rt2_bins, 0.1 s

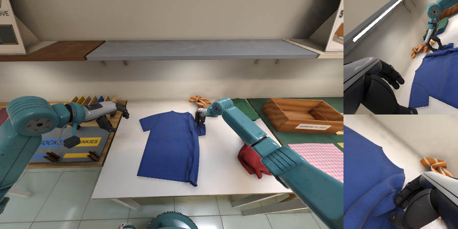R 607 -173 797, -15 15 -98, 98 15 -13, 17, tips 16 32 123, 21 64 124, 4 66 124. L 453 200 995, 21 -15 -96, -78 57 -26, 52, tips 15 -13 125, 21 -81 125, 4 -80 125. Base. Head -1 46. Camera 157 -1 1340, 70 -1 -72, -2 -100 0

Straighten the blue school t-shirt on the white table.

0 129 127 128 128 128 128 199 128 128 128 128 128 128 128 128 128 128 128 128 128 128 128 116 128 128 128 128 128 128 128 128 128 128 128 128 128 128
